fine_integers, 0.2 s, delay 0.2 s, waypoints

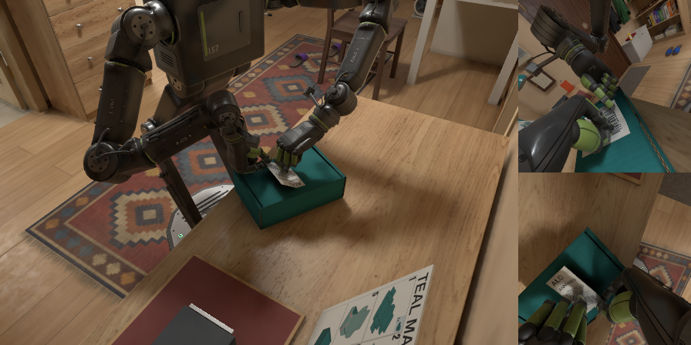R 354 -82 97, 9 82 -57, -9 -56 -82, 0, tips 16 40 124, 17 52 126, 7 44 65, -10 42 58, -21 41 52. L 395 -50 88, -5 -22 -97, 22 95 -23, 0, tips 16 -42 122, 24 -49 125, 6 -48 124, -10 -41 61, -21 -40 55. Base. Camera 936 -594 752, -57 48 -67, 66 75 -3
35441,-8179,9709,-21675,1565,-491,0,1557,4029,12400,1681,5191,12566,653,4411,6464,-991,4199,5808,-2123,4065,5225,39504,-5047,8786,-3569,-30764,3580,0,1606,-4152,12218,2365,-4888,12528,571,-4810,12400,-1005,-4133,6051,-2126,-4020,5463,0,0,0

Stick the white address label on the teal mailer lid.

35448,-8119,9747,-21665,1563,-491,49,1620,4692,12187,1763,4519,12343,650,4442,6402,-1003,4194,5809,-2135,4081,5189,39515,-5009,8437,-3506,-30808,3297,1,2006,-7152,10718,1865,-3388,11728,471,-3510,11600,-1005,-4233,5851,-2087,-4023,5411,-56,82,5
